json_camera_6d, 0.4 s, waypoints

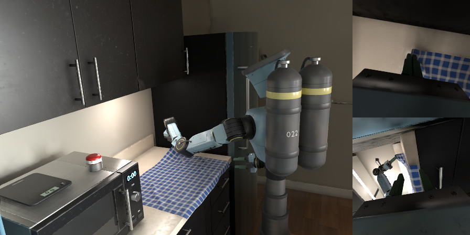R 384 291 1776, -86 9 51, 22 96 19, 40. L -13 194 1944, 14 76 63, 87 21 -45, 2. Camera 1678, -7 -96 -26
{"right": {"position": [0.384, 0.291, 1.776], "rotation": [0.470, -0.274, 0.839, 0.217, 0.957, 0.191], "gripper": 0.040}, "left": {"position": [-0.013, 0.194, 1.944], "rotation": [0.476, -0.609, 0.635, 0.869, 0.214, -0.446], "gripper": 0.002}}

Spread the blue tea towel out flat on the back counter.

{"right": {"position": [0.384, 0.291, 1.775], "rotation": [0.470, -0.274, 0.839, 0.217, 0.957, 0.191], "gripper": 0.040}, "left": {"position": [-0.045, 0.238, 1.981], "rotation": [0.367, -0.685, 0.629, 0.929, 0.243, -0.278], "gripper": 0.000}}
